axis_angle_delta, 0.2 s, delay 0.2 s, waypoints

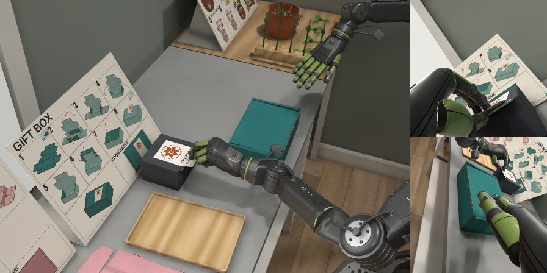R 433 -206 122, 4 10 -99, 40 91 11, 30, tips 56 104 74, 27 143 97, 4 153 102, -18 145 97, -40 123 85. L 656 218 85, 82 3 -57, -57 -1 -82, 0, tips 16 -41 123, 26 -52 125, 8 -53 125, -10 -40 59, -21 -40 54. Base. Camera 265 1055 948, 30 -70 -65, -91 -41 1

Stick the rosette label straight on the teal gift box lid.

right position: 0.0 0.0 0.0; rotation: 0.00 -0.31 -0.95 0.3; gripper: 3.0; thumb: -0.1 0.0 0.1; middle: 0.0 -0.1 0.1; ring: 0.0 -0.1 0.1; little: 0.0 0.1 0.0
left position: 0.0 0.0 1.0; rotation: 0.53 0.73 -0.43 0.7; thumb: 0.2 -2.4 -1.2; index: -0.5 1.5 -0.7; middle: -0.3 1.3 -0.7; ring: 0.0 -0.1 -0.3; little: 0.0 -0.1 -0.3
base: -0.1 -0.1 0.0
